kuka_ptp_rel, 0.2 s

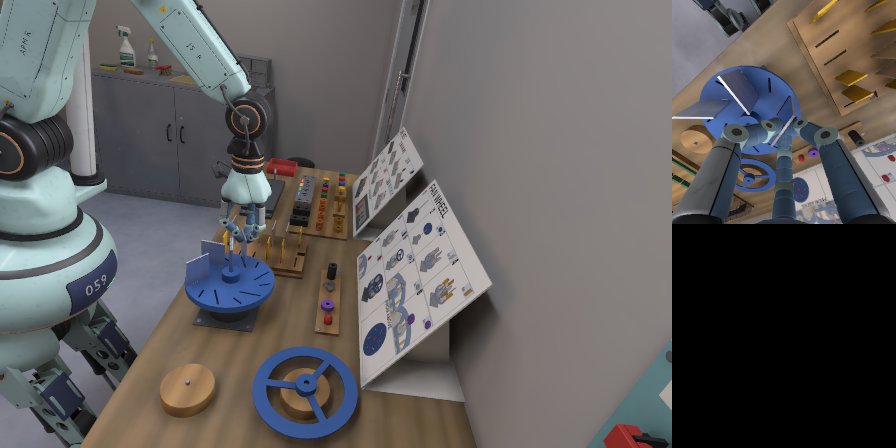R joints -8 12 120 -2 41 -22, 392 49 150, 0 -1 -100, 86 51 0, 0, tips 0 -9 146, 4 4 146, -6 4 146. Torso joints 295. Base. Camera 607 -606 569, -4 88 -47, 98 12 14

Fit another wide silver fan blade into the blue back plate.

PTP_REL {A1 0.10, A2 0.43, A3 0.02, A4 0.02, A5 -0.46, A6 -0.37}
GRIP(20.3)
